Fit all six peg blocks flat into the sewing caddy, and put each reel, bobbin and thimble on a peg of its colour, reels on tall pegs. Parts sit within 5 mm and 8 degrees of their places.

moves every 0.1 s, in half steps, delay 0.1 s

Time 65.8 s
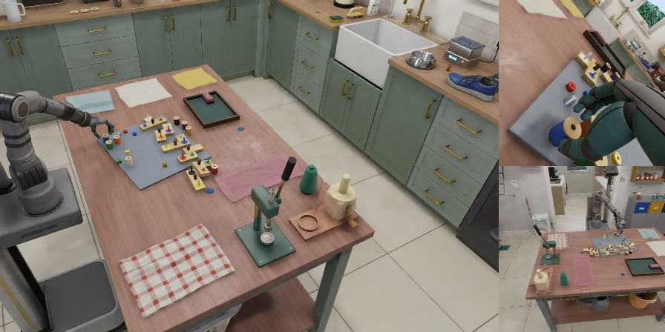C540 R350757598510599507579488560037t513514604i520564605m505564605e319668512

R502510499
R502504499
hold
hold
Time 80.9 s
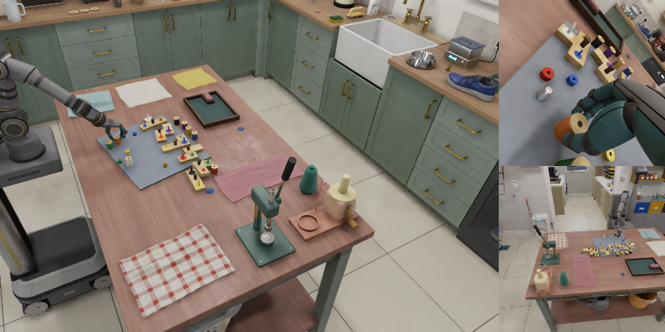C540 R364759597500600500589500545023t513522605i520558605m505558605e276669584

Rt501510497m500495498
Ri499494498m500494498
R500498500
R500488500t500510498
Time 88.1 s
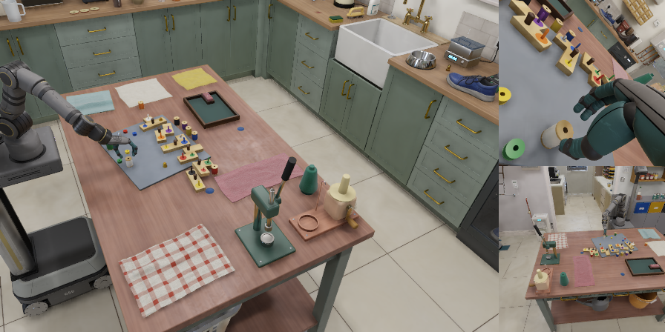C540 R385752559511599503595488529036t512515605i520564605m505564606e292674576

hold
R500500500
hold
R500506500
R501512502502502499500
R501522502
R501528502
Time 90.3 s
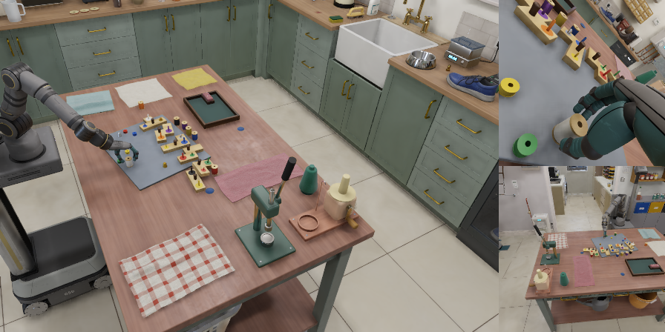C540 R385759560512599504595488529031t512518605i520562605m505561606e295675575

Rt500501500m500498500
Rt501504499i499498500m500497499
Rt501509498i499496499m500495498
Rt501512497i499495499m500494498
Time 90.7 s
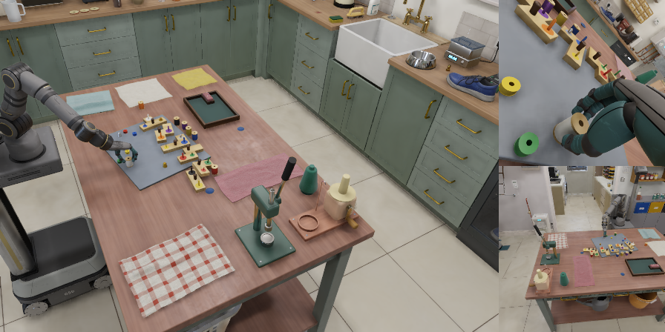C540 R385759560512599504595488529024t513521604i520558605m505558605e295675575

Rt501510498
Rt500509498m500494498
Rt500507498m500495498
Rt500506499i500498500m500496499
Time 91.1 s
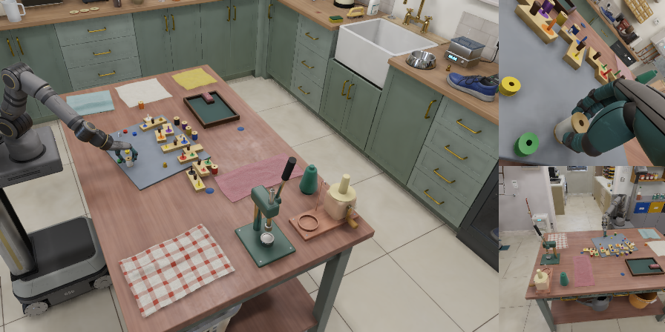C540 R385759560512599504595488529021t513523604i520557605m505557605e295675575

hold
R501488502
R501474502
R501450508
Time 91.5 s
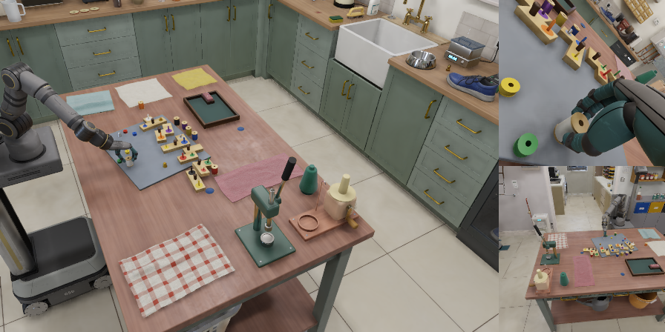C540 R385758560512599504595488529022t513523604i520557605m505557605e295675575

R502434521
R508434555500498500500
R510450587500496500500
R514472611500494500500
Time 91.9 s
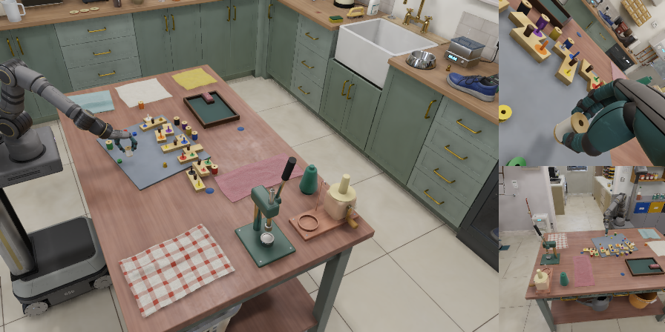C540 R386748566512599504595488529022t513523604i520557605m505557605e290673578

R515488619
R515498624500494500500
R515500624
R514500622500494500500
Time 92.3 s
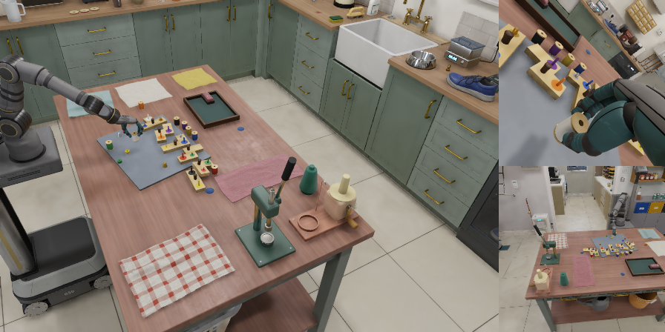C540 R388745588511599504594488532022t513523604i520557605m505557605e287672582

R515500624500494500500
R515500624500494500500
R515500624502494499500
R514498622
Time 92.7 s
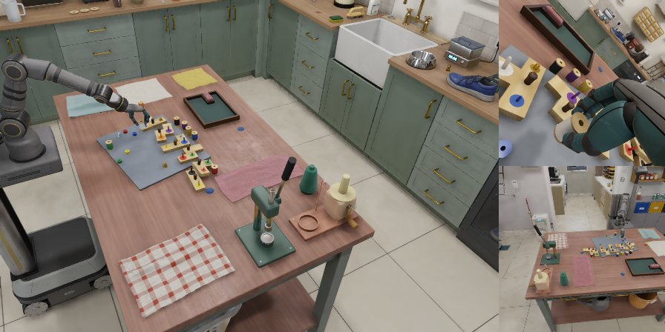C540 R390745611511599504593488536022t513523604i520557605m505557605e289672588

R514498622500496500500
R514500622500496500500
R514500622500494500500
R514500622
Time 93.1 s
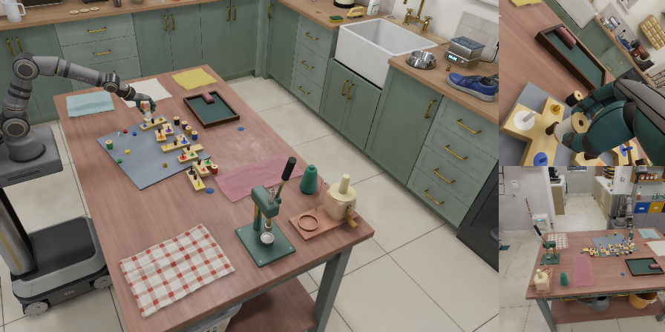C540 R393745634511599505592488538022t513523604i520557605m505557605e293675596

R514500622500494500500
R514500622501494497500
R514500622501494497500
R514498622
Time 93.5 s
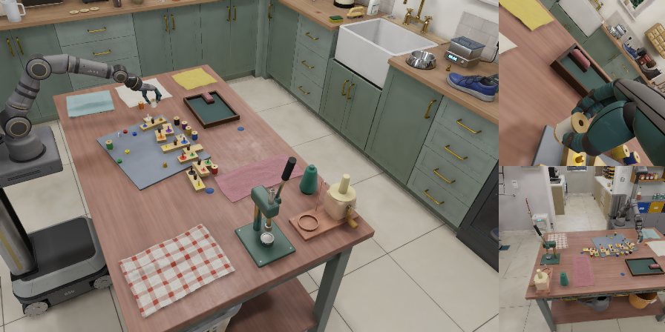C540 R395745656511599505590488542022t513523604i520557605m505557605e298681607

R513502620500496500500t499506498
R513518614500494500500
R512538603t500507498i500497499
R510558576502496499500
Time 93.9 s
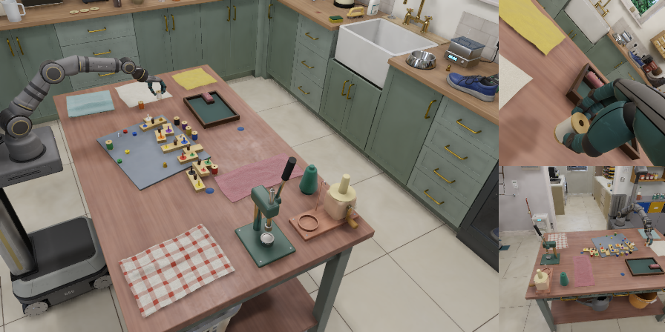C540 R397747678511599505589488544022t512523604i520557605m505557605e303693619

R508568544t501508498m500495499
R504560516t501509498i499497499
R502546504t500506499i499498500m500496499
R500528500
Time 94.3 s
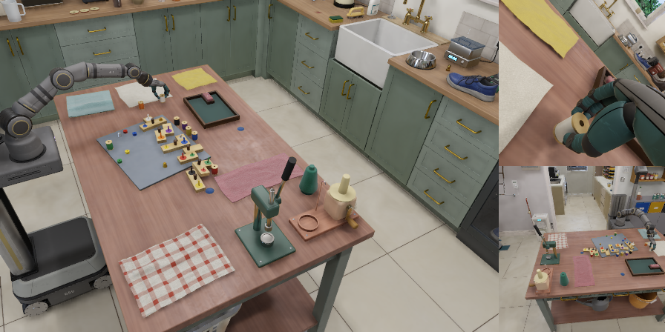C540 R398759687511599505588488545021t512523604i520556605m506557606e307704625

R499518498
R499508498i500498499
R501504497
hold
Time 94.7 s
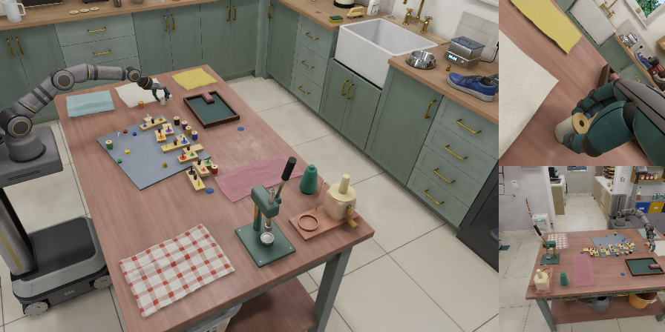C540 R398762687511599506588488545021t512523604i520557605m506557606e308705626

hold
hold
R500498500t501503499i500499500m500498499
Rt500499500i500499500m500499500
R500496500i500501500m500501500
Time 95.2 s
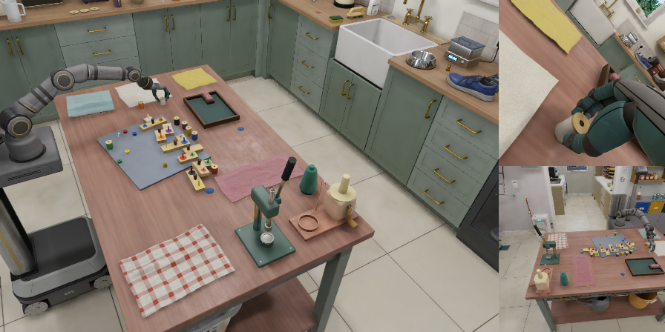C540 R398762687511599506588488545022t512522604i520557605m506557605e308705626

Rt500499500i500502500m500502500
Rt500498500i500503500m500503500
R501496497t500497500i500503500m500503500
R501488497t500494500i500505500m500506500
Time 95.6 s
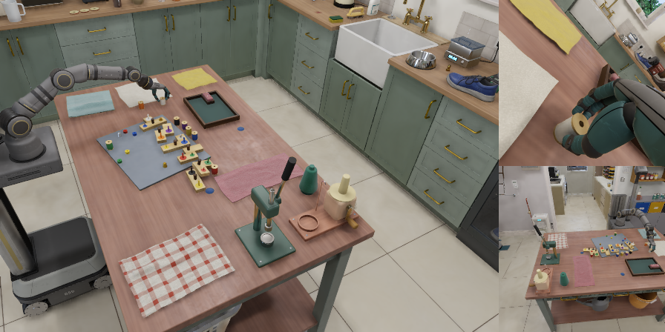C540 R398762687511599506588488545026t512520604i520559605m506560606e308705626

R500476496t501495500m500504500
R493460483i500503500
R487450462i500502500e473448483
R473456429498500501500
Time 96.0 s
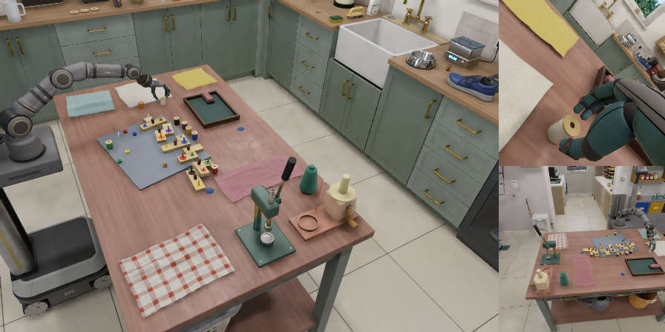C540 R397757685511599506588488545036t513515604i520563605m506564606e307703625

R461472401499500503500
R453486385498500505500
R451492382498500505500
R451494382496500506500
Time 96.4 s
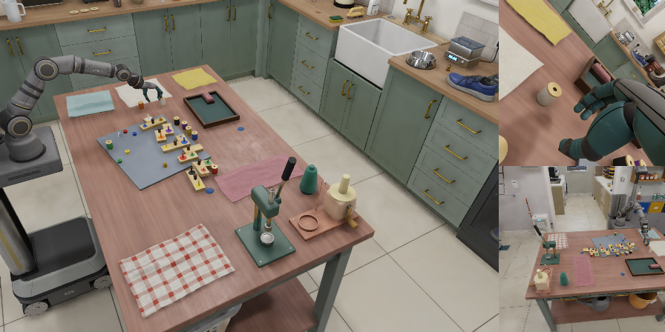C540 R390752668510599505588489545036t513515604i520564605m506564606e299687616

R453494381
R453494381496500506500
R453494381
R453494381496500506500
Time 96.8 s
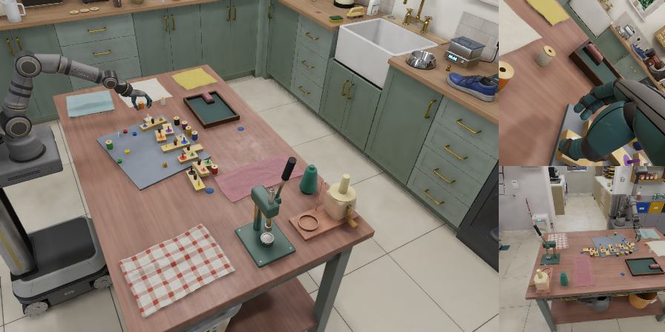C540 R382751646507600504589492546036t513515604i520564605m506564606e291676603

R453494381498500505500
R453494381496500506500
R453494381498500505500
R453494381496500506500
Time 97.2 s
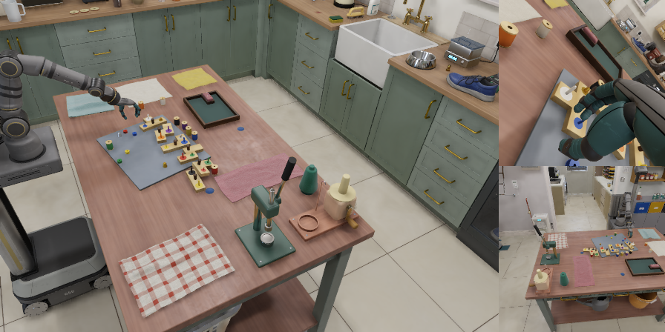C540 R373750624505600502589495546036t513515604i520564605m506564606e282670590

R453494381498502505500
R453496381496500506500
R456498384498500505500
R461504395498500505500
